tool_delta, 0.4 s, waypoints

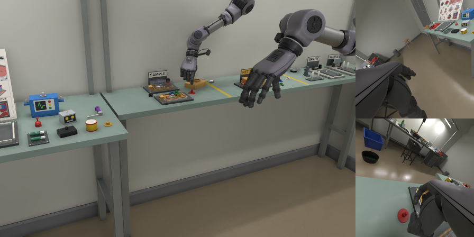R 86 534 1613, 0 100 0, -24 0 -97, 9, tips 15 30 108, 22 63 110, 5 44 74, -11 40 66, -27 38 60. L 241 315 845, 0 100 0, 90 0 44, 96, tips 15 12 123, 26 -105 124, 5 -106 125, -16 -106 122, -40 -102 103. Base. Camera 587, 1 41 91, 100 -3 0

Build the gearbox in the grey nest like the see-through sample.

R501501548499499500499t500502500i500498500m500500500r500500500l500500499 L500500500 B500500500
